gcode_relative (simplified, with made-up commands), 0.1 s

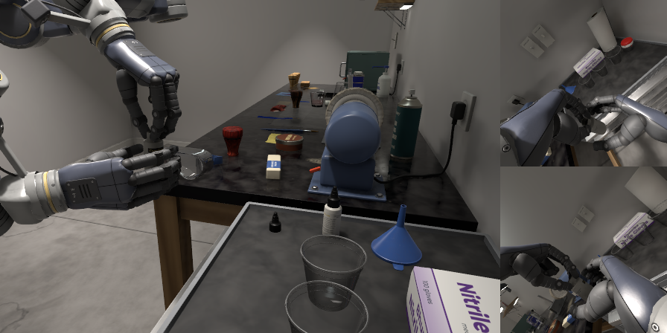R 460 66 174, 23 97 8, 97 -23 7, 62, tips 15 9 125, 21 85 125, 4 85 125, -12 86 122, -28 88 109. L 460 67 208, 3 1 -100, -99 13 -3, 8, tips 13 -35 124, 23 -58 125, 6 -58 126, -10 -42 56, -22 -42 51. Camera 754 -383 342, -27 90 -35, 96 29 0

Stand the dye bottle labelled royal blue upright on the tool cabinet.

T1 G91 G1 X-3.6 Y-16.9 Z-1.3 A0.0 B0.0 C0.0 S61.3
T2 G91 G1 X6.1 Y1.4 Z0.0 A0.0 B0.0 C0.0 S0.0
